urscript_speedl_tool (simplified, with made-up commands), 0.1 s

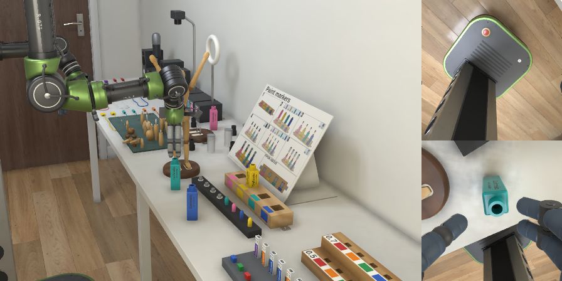R -107 566 1481, 0 100 -5, 3 -5 -100, 45, tips 0 -32 145, 12 31 146, -12 31 147. L -461 528 1722, 0 100 0, 89 0 -45, 126, tips 0 75 145, 12 -74 147, -12 -74 147. Base. Camera 697, 0 34 94, 100 -1 0

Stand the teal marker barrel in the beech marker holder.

right: speedl(in_tool([0.002, 0.013, 0.012, 0.00, 0.00, 0.00]), a=5)
right: rq_move(163)
right: set_thumb([0.000, 0.000, 0.000])
right: set_index([0.000, 0.000, 0.000])
right: set_middle([0.000, 0.000, 0.000])
left: speedl(in_tool([0.000, 0.000, 0.000, 0.00, 0.00, 0.00]), a=5)
left: rq_move(0)
left: set_thumb([0.000, 0.000, 0.000])
left: set_index([0.000, 0.000, 0.000])
left: set_middle([0.000, 0.000, 0.000])
set_base([0.000, 0.000, 0.00])
